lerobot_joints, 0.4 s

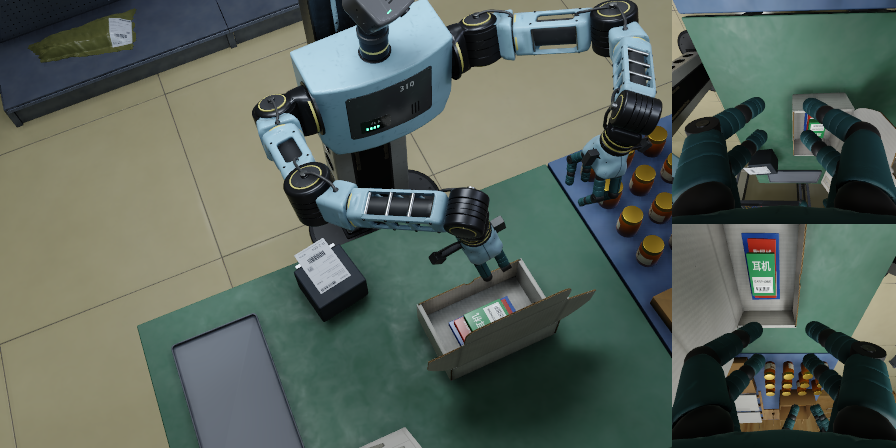R joints 109 8 -84 55 -68 99 51, 532 5 1038, -4 23 -97, -100 -2 4, 39, tips 19 -27 131, 19 28 131, -19 28 131, -19 -28 131. L joints 114 58 -92 91 -63 100 34, 475 255 1016, -3 -27 -96, 100 -6 -1, 34, tips 18 25 131, 19 -26 131, -19 -25 131, -19 25 131. Torso joints 575. Base. Camera 1106 -377 2368, -50 10 -86, 39 91 -12
{"right_j1.pos": 109.2, "right_j2.pos": 8.3, "right_j3.pos": -84.3, "right_j4.pos": 54.9, "right_j5.pos": -68.1, "right_j6.pos": 98.6, "right_j7.pos": 50.6, "right_grip.pos": 35, "right_thumb_x.pos": 18.6, "right_thumb_y.pos": -27.2, "right_thumb_z.pos": 130.6, "right_index_x.pos": 18.6, "right_index_y.pos": 27.9, "right_index_z.pos": 131.1, "right_middle_x.pos": -18.6, "right_middle_y.pos": 27.5, "right_middle_z.pos": 131.0, "right_ring_x.pos": -18.6, "right_ring_y.pos": -27.9, "right_ring_z.pos": 131.1, "left_j1.pos": 113.7, "left_j2.pos": 57.9, "left_j3.pos": -92.0, "left_j4.pos": 90.8, "left_j5.pos": -63.1, "left_j6.pos": 99.8, "left_j7.pos": 34.4, "left_grip.pos": 31, "left_thumb_x.pos": 18.4, "left_thumb_y.pos": 25.1, "left_thumb_z.pos": 131.0, "left_index_x.pos": 18.6, "left_index_y.pos": -25.6, "left_index_z.pos": 131.3, "left_middle_x.pos": -18.6, "left_middle_y.pos": -25.3, "left_middle_z.pos": 131.1, "left_ring_x.pos": -18.6, "left_ring_y.pos": 25.4, "left_ring_z.pos": 131.0, "t1.pos": 575.5, "forward.pos": 0.0, "left.pos": 0.0, "turn_left.pos": 0.0}

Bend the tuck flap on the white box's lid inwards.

{"right_j1.pos": 113.4, "right_j2.pos": 10.0, "right_j3.pos": -77.0, "right_j4.pos": 33.8, "right_j5.pos": -64.6, "right_j6.pos": 100.9, "right_j7.pos": 31.8, "right_grip.pos": 24, "right_thumb_x.pos": 18.6, "right_thumb_y.pos": -21.1, "right_thumb_z.pos": 129.5, "right_index_x.pos": 18.6, "right_index_y.pos": 17.8, "right_index_z.pos": 129.4, "right_middle_x.pos": -18.6, "right_middle_y.pos": 17.5, "right_middle_z.pos": 129.4, "right_ring_x.pos": -18.6, "right_ring_y.pos": -17.8, "right_ring_z.pos": 129.4, "left_j1.pos": 109.4, "left_j2.pos": 40.3, "left_j3.pos": -88.4, "left_j4.pos": 64.0, "left_j5.pos": -56.1, "left_j6.pos": 91.0, "left_j7.pos": 24.2, "left_grip.pos": 31, "left_thumb_x.pos": 18.4, "left_thumb_y.pos": 25.2, "left_thumb_z.pos": 130.9, "left_index_x.pos": 18.6, "left_index_y.pos": -25.7, "left_index_z.pos": 131.3, "left_middle_x.pos": -18.6, "left_middle_y.pos": -24.8, "left_middle_z.pos": 131.4, "left_ring_x.pos": -18.6, "left_ring_y.pos": 25.6, "left_ring_z.pos": 130.9, "t1.pos": 575.3, "forward.pos": 0.1, "left.pos": 0.0, "turn_left.pos": 0.0}
